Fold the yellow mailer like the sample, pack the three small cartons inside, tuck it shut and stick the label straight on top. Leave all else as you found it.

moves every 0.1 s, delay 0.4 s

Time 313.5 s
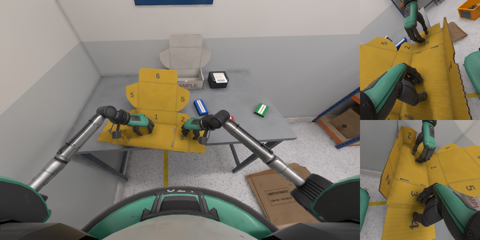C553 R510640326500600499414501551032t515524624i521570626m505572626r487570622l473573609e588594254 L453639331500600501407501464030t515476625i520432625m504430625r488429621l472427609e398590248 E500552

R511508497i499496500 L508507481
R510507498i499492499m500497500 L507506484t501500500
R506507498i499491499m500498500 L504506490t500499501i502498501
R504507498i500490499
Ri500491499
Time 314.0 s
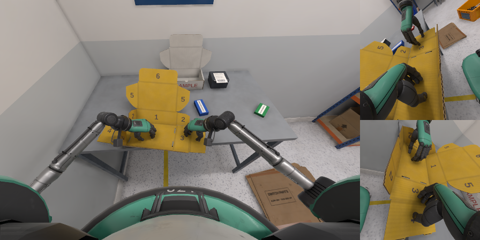C553 R514639324500600499414501551038t515523624i521581627m504571626r487570622l473573609e591592252 L457639323501600501407501464033t515477624i520428626m504430625r488429621l472427609e396590242 E500552

Ri500491499 Li501499500m500501500
Ri500490499m500501500
Ri500491499
Li500500501
Li500501501
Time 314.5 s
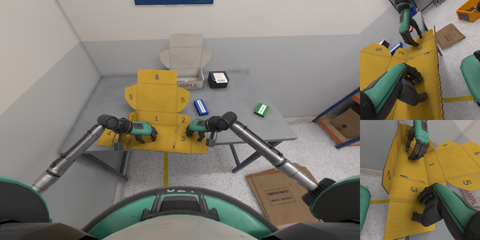C553 R516640324500600499414501551033t515523624i521573626m504569626r487570622l473573609e593592251 L459639320501600501407501464032t515476625i522428626m504430626r488429621l472427609e395590240 E500552

Rm500501500 Lt500500499i500501500
Li500501500
hold
L500500500500500500500i500502500
L499498495499500501500t500500501m500499500
Rm501501500 L497496489499501502500
L496496485
Ri500496499 L497497484
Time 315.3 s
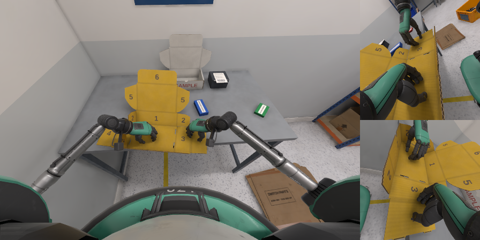C553 R516640324501600499414501552031t515523624i521569625m504570625r487570622l473573609e592592251 L459639320501600501407501464031t515476624i521429625m504431625r488429621l472427609e395590240 E500552

L499499484
Rm499500500 L500500485
Ri500497500 L503500487
Ri500498500 L504500487t501501500
Rt501501500m500501501 L505500487
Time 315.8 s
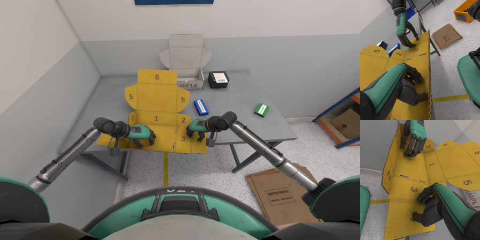C553 R516640324501600499414501552031t515523624i521569625m505570625r487570622l473573609e593592251 L457637313500600500407500464031t515476625i521430625m504430625r488429621l472427609e392587236 E500552

Ri500502501 L505500488
Ri500503501 L505501488t502502500
Rt501501500i500504501 L504500488
Ri500505501 L503500492
Ri500506501m500501501 L501500499500499500500t502502500
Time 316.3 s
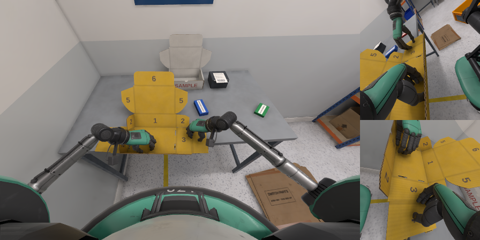C553 R516640324501600498414502551029t515523624i521565624m504569624r487570622l473573609e593592251 L459637306499600500407499464030t514475625i521430625m504430625r488429621l472427609e390585231 E500552

Ri501507502m500501502 L496499516499494500500
R501506500i501508502 L491497532499489500500
L489499538499487501500t500499500
Ri500508501 L490504533499489501500t499499500
Rt499499500i500509501m499502501 L494511521500493500500
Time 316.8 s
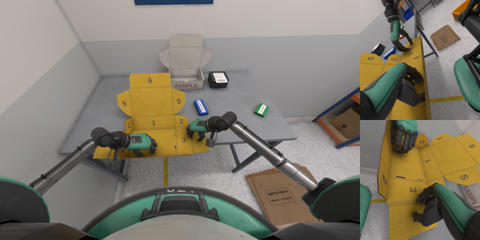C553 R516640324501600499414502551029t515524624i521566625m504570625r487570622l473573609e593592251 L460637303500600500407499463031t515477624i521430625m504430625r488429621l472427609e389584228 E500552

L497515509
Ri500509501 L500511502
L498510500i499497501
Li499496501
hold
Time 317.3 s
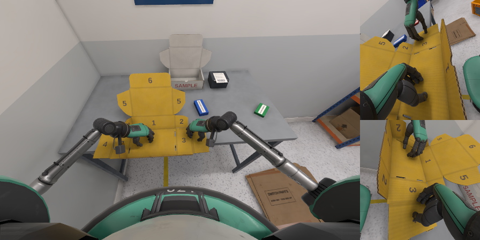C553 R516640324501600499414502551030t515524624i521568625m504570625r487570622l473573609e593592251 L456639317500600498415499448030t515477624i522432625m504431625r488429621l472427609e393589235 E500552

Ri500506501 Lt500499500i499495501m499497501
Rm500500501 Li499494501
hold
Li499493502m500497502
Ri500505501
Li499493502m500496502
Li499492502
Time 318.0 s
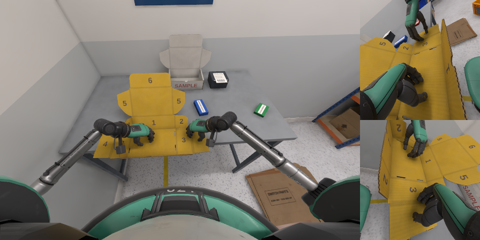C553 R516640324501600499414501551032t515523624i521571625m504570625r487570622l473573609e592592252 L456639318500600499414500448029t515476624i521433625m504431625r488429621l472427609e394589236 E500552

R501505501t500497500i500508501m500503501r500503500l500503500 Li499491502
R500491500499498500500t500494500i500512501m500507501r500506500l500506500 L498511500
R499476500500496502500i500513501m500508501 L498511499i499490502m500495502
R496471502502493506500i500504500m500505500 L498511498
R495479501503490509500i500496499m500500499 Li499489502
R495488501503488510500i500494499
R494492501504487511500 Li499489502
R494493501504488511500i500498500 Lt501500501
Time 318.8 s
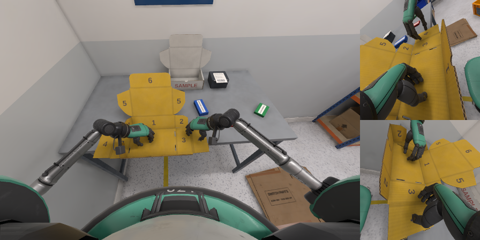C553 R516633323499600499412499548047t515518624i521582626m504577626r487576622l472578610e594591252 L456639317501600499414500448029t515476624i521432625m504431625r488429621l472427609e393589235 E500552

R494493501504488511500 Li499488502m501495502
R494493501503488511500
R494494501503488510500 Lt501501500i499488501
R496496502502492507500 Lt501502500i499488501
R497499502
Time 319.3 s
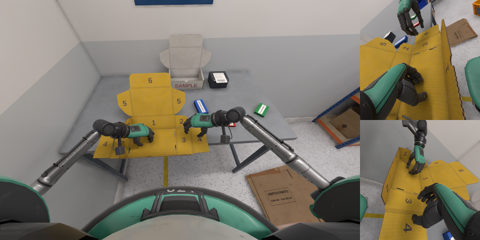C553 R512627323480598504406480528044t515517624i521576625m504577625r487576622l473578609e596589252 L456639317501600500415501448029t515475625i521432625m504430625r488429621l472427609e393589235 E500552

Lt501502500i500488502
hold
Lt501502500m499496502
Lt500502500
R500501502 Lt499501500
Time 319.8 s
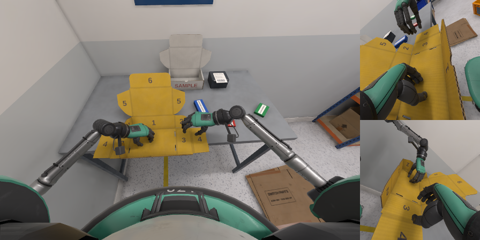C553 R510625323468595505406468514044t515517624i521576625m504577625r487576622l473578609e595589252 L456639317501600500415500448030t515475625i521431625m505430625r488429621l472427609e393589235 E500552

R500502503 Lt499499500i500487501
hold
R500501502 Lm499497502
Li501488502
hold
Rt503501500i500503500
Rt527515499i501515500m500510502r500504500l500501500 Li501488501
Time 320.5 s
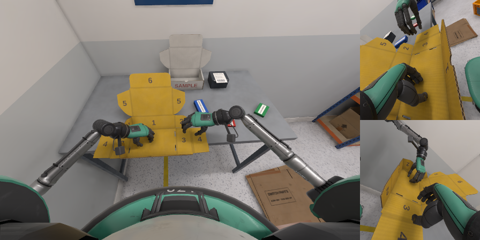C553 R510625323468595505406468514044t515517624i521576625m504577625r487576622l473578609e595590252 L456639317501600500415501448032t515477625i520430625m504429625r488429621l472427609e393589234 E500552

Rt548536487i503544490m500533502r499520501l498507499
Rt548555470i505555478m500553493r498538496l493524493
Rt522564457i504543477m501557480r496551484l490532486
Rt492553462i503522483m501536481r497540481l491532480
Rt485531477i501510490r498527481
Rt492510493i501503497m500507493r499507494 Lm499497501
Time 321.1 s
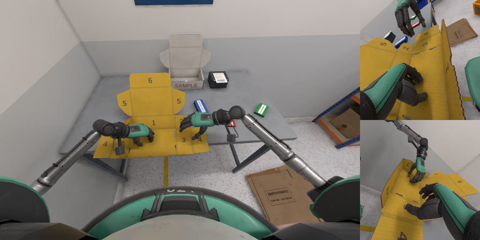C553 R510625323468595505406468514049t554541619i523608621m504600629r487590623l471584609e595590252 L456639317501600500415501448032t515476625i521429625m504430625r488429621l472427609e393588234 E500552

Rt497498504i501494506m500485510r500494505l499503496
Rt493490513i502484514m500428516r502455520l501482512 Li501490501
Rt485484516i502479516m501396481r506410498l510438512 Li501490502
Rt476482513i501478514m501420444r507411453l517420481 Li501491502
Rt482487506m501467447r504450439l513442454 Lm500498502
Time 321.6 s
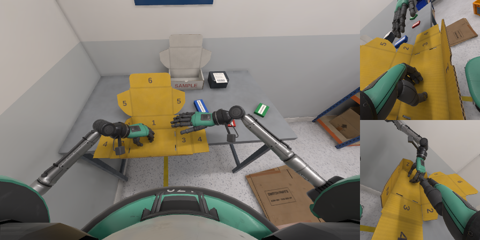C553 R510625323468595505406468514026t559601577i527640601m504645610r483637604l461621588e595590252 L456639317501600500415501448032t515476625i521429625m504430625r488429621l472427609e393588234 E500552

Rt489492503i500492504l509480460 Lt500500499
Rt498497501i500496502m500500493l503499484
Rt500498502m500501495r500501497l501501495
R506504506t500499500l500501496 Lt500500501
R519511516m500500498l500501497 Li500491501
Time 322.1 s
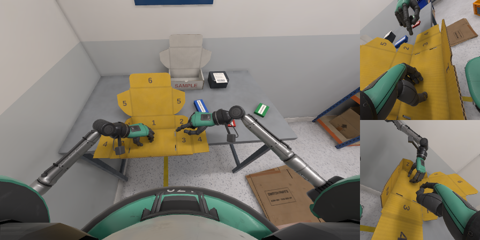C553 R510625323468595505406468514000t534581594i529613620m505540570r490537565l477536565e595590252 L456639317501600500415501448032t515476625i521429626m504430625r488429621l472427609e393589234 E500552

R531517525500500501500 Lm501498501
R536519529
R534520530500500501500
R531520531 Li499492501
R521522533500500501500 Lt500500499
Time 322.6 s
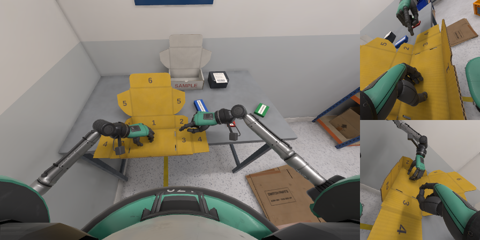C553 R515628327468595505406468514000t533578595i529610621m505540564r490538559l478538555e595589253 L456639318501600500415501448032t515476625i522429626m504430626r488429621l472427609e393589234 E500552

R507524536 Lm500498501
R493526539 Li499492502
R488526541
R483519530
R478505508 Lt500500501
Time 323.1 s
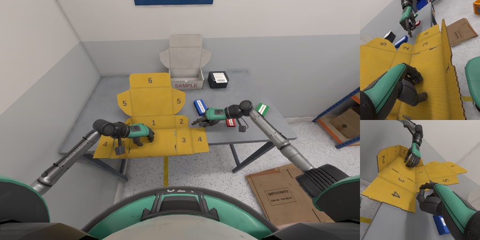C553 R529639342465594505407465514000t533578595i529610621m505540564r490538559l478538555e591589260 L456639318501600500415501448031t515476624i521430625m504430625r488429621l472427609e393589235 E500552

R480493489
R489485478500502499500
R495482475500503499500
R495482473500504500500
R490482473500505501500 Li500491501
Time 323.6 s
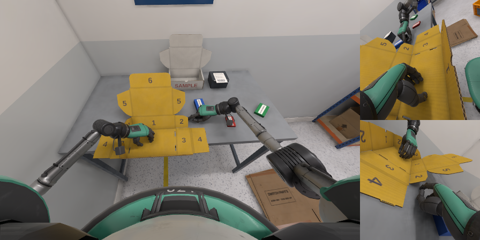C553 R521645353466594505407466514000t533578595i529610621m505540564r490538559l478538555e577589273 L456639317502600500415501448031t515476625i521430626m504430625r488429621l472427609e393589234 E500552

R483484475500506501500
R476487478500506500500e511501482
R471492482499507500500 Lt500500499
R468496488499509500500i501501499
R466501493500511501500 Lm499498500
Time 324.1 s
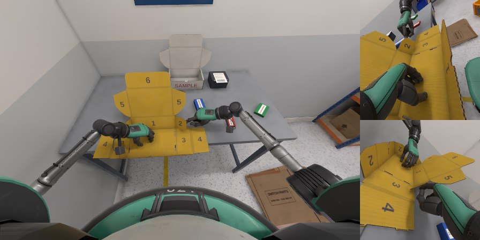C553 R517637341467594507408466520000t533578595i528610622m505540564r490538559l478538555e587592261 L456639317501600500415501448031t515476625i521430626m504430625r488429621l472427609e393589234 E500552

R467505500500511500500i501502499
R469510506500510500500i501502499
R476510509500507500500 Lt500500501m500499501
R487506506 Li500492501
R497502503500501500500 Lm500500501
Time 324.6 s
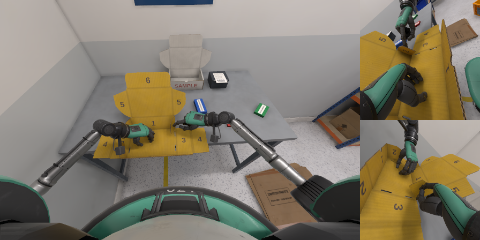C553 R502634333468594512413466535000t533578595i528608621m505540564r490538559l478538555e588594254 L456639317501600500415501448031t515476624i521430625m504429625r488429621l472427609e393589234 E500552

hold
Ri500500501
hold
Ri499500500 Lm500501501
hold
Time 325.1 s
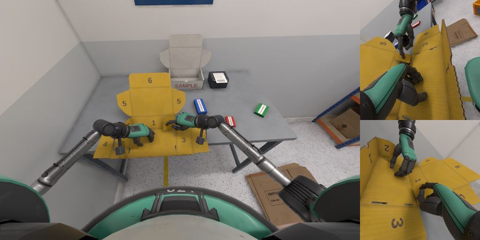C553 R494637335469594515416466542000t533578595i529610621m505540564r490538559l478538555e581597254 L456639317501600500415501448032t515476625i521430625m504429625r488429621l472427609e393589234 E500552

R502502492
R509504473500497499500 Li501492502m501501501
R517506458500496499500 L498511498t500500499
R525505454499496499500i500500501
R533503460498497498500 Li500492501
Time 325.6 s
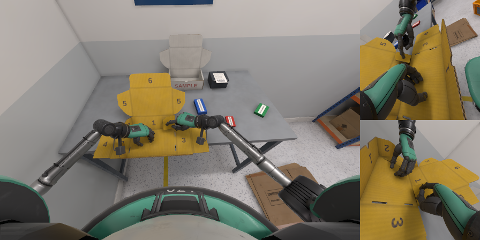C553 R495637335469594515416465542000t533578595i529610621m505540564r490538559l478538555e581597254 L456639317501600500415501448032t515476625i521430625m504429625r488429621l472427609e393589235 E500552

R544500473497499496500 Lm500501500
R551499483497501495500i500499500
R555497486497502495500
R548500479498501496500 Lt500500501m500502501
R533506466498501497500 Li499492502
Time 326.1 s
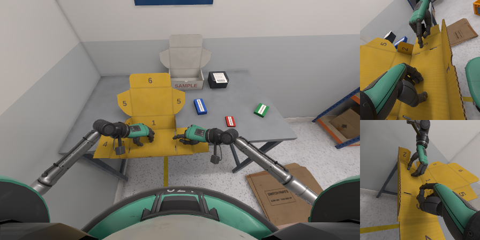C553 R507639315471595513413468538000t533578595i529610622m505540564r490538559l478538555e595593241 L456639318501600500415501448031t515476624i522430626m504429626r488429621l472427609e393589235 E500552

R516511455
R504514448499500499500e515474475
R493511458499501498500e504490478 Li499491501m500501500
R481504483497504496500e487517482
R477495510497504495500
